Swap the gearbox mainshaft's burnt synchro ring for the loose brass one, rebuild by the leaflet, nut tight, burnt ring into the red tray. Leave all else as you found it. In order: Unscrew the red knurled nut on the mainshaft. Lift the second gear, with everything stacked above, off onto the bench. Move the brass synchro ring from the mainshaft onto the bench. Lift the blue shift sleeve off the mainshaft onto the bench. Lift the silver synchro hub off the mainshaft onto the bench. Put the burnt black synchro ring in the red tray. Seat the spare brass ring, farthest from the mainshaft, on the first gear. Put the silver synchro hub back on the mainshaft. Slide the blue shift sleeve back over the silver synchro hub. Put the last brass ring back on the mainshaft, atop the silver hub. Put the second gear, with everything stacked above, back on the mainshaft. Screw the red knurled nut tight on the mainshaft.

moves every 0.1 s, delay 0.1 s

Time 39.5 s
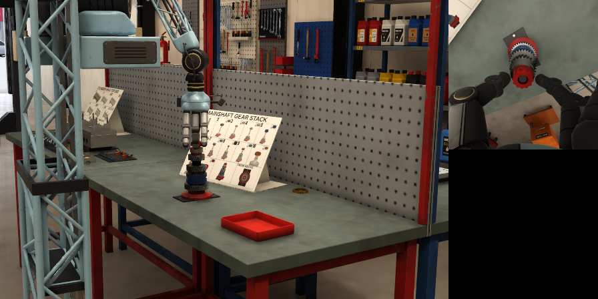C510 R473581786501600500488500401043t500465675i530625657m500531678r470622660e417411783

R499500501500540500500m500495500r500503497
R500500500500534500500t500505500e494504501
R501500500500521500500t500503499m500495498
R500500499500498500500t500512496i500495505m500481493r500501499
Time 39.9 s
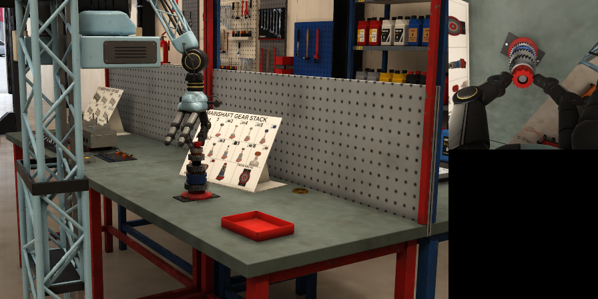C510 R473581786500600500438500421035t500469676i530625657m500527679r470621661e414412784

R500500499500478500500t500519493i500493506m500470487r500497502
R501500499500466500500t500519493i500493506m500470488r500494505e505497499
R501499499500460500500i500492506r500493505
R500499499500458500500i500492506m500471489r500495503e505497499
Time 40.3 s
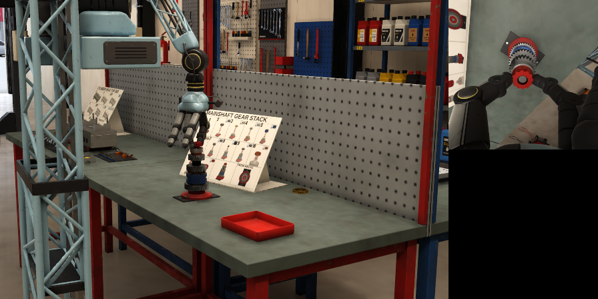C510 R473581786500600500467500406031t500471675i530618663m500525677r470614666e417411783

R501499500500458500500t500518494i500492506m500472489r500496503
R501499500500458500500i500492505r500493504
R501499500500458500500t500517494i500492505m500473489e508496498
R501499500500458500500t500517495m500474490r500497502
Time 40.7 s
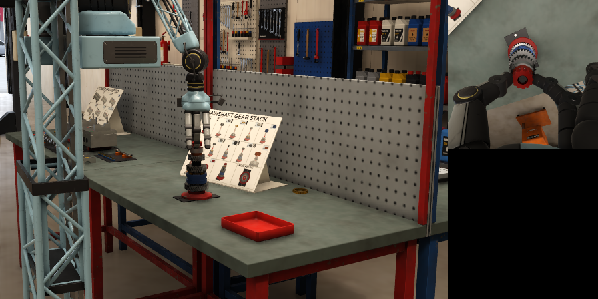C510 R474581785501600500528500404031t500471675i530607670m500525677r470606671e420410783

R501499500500458500500t500516495i500494503r500496502e509496497
R501499500500457501500
R501499500500457501500i500496502m500474490r500497501e509496497
R501499500500457500500i500495502m500475491r500497501
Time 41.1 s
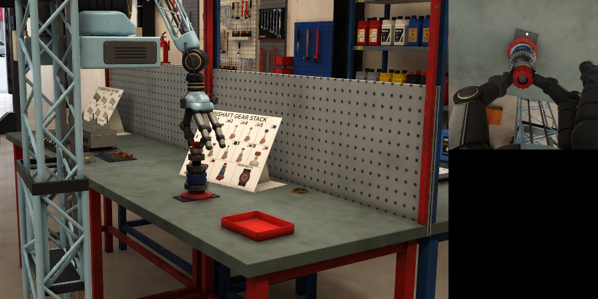C510 R474581785500600500579500438031t500471675i530601674m500525678r470601674e424408782

R500499501500457500500t500515495m500476491r500496502
R501499501500457500500i500496502r500495502e514494496
R500500501500456501500
R500500501500456500500e515494496
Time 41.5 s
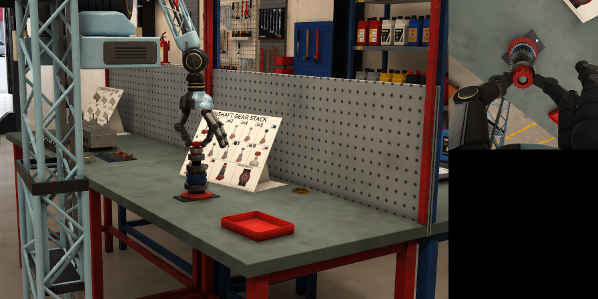C510 R474581786501600500600499497031t500471675i530596676m500525678r470596676e429405780

R500499501500456500500
R500499501500455501500
R500500501500454501500t500514496i500499500m500477492r500499500e520494493
R500500501500452501500
